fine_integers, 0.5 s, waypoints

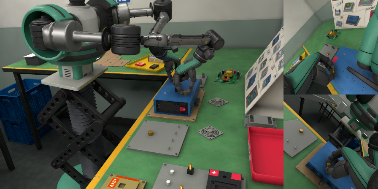R 495 -28 89, 0 0 -100, -99 -14 0, 11, tips 17 33 125, 25 60 125, 7 59 126, -10 42 56, -22 41 52. L 415 109 88, 0 1 -100, -45 -89 -1, 11, tips 14 -33 124, 24 -59 126, 6 -60 126, -10 -42 56, -22 -42 51. Base. Camera 670 -931 492, -34 85 -41, 94 34 -8
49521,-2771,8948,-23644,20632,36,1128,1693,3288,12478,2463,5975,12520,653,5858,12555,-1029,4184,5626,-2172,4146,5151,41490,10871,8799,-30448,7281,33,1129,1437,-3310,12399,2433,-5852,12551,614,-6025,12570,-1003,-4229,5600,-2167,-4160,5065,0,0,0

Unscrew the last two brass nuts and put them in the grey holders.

49419,-2769,8968,-18445,25416,-112,2816,1566,2392,12391,2366,6783,12517,650,6810,12542,-1029,4084,6026,-2122,3946,5401,41456,10928,8786,-28012,13986,-1,2736,1444,-2565,12398,2438,-6840,12551,641,-6911,12507,-1003,-4179,5950,-2167,-4060,5365,-9,-2,1
